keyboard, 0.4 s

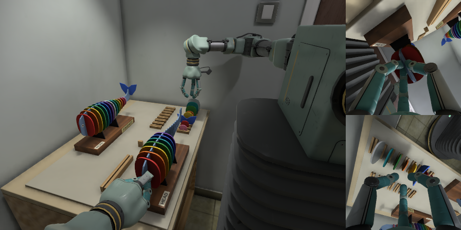R 97 321 910, 0 100 -2, -29 -2 -96, 24, tips 0 -20 146, 17 10 146, -17 10 146. L -64 357 351, 28 36 89, -95 1 30, 0, tips 0 12 145, 5 -2 145, -5 -2 145. Base. Camera 472, 1 43 90, 100 -1 0

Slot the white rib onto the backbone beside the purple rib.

R> d18 f30 w57 L> z25
